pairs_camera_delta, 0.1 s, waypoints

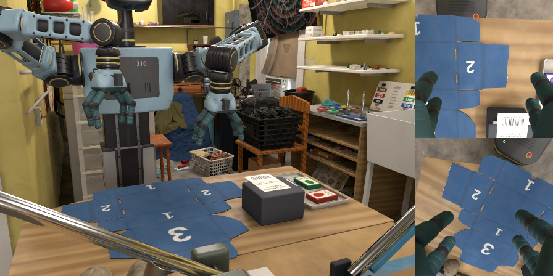R -253 -45 929, -1 98 17, 69 -12 72, 73, tips 19 -44 129, 19 46 131, -19 46 131, -19 -46 131. L 31 -4 1014, -3 92 38, 93 -11 34, 112, tips 19 64 131, 19 -64 131, -19 -64 131, -19 64 131. Base. Camera 1290, -1 -97 -24

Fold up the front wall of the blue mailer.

R: position x=-4 y=+31 z=+21 rotation rx=-2.0 ry=-13.3 rz=-2.5 grip=-33 thumb thumb_x=+0 thumb_y=+17 thumb_z=-18 index index_x=+0 index_y=-18 index_z=-19 middle middle_x=+0 middle_y=-18 middle_z=-19 ring ring_x=+0 ring_y=+18 ring_z=-19 | L: position x=-68 y=+52 z=-34 rotation rx=-0.6 ry=-0.3 rz=+0.6 thumb thumb_x=+0 thumb_y=+0 thumb_z=+0 index index_x=+0 index_y=-1 index_z=+0 middle middle_x=+0 middle_y=-1 middle_z=+0 ring ring_x=+0 ring_y=+1 ring_z=+0 | base forward=+0 left=+0 turn_left=+0.0
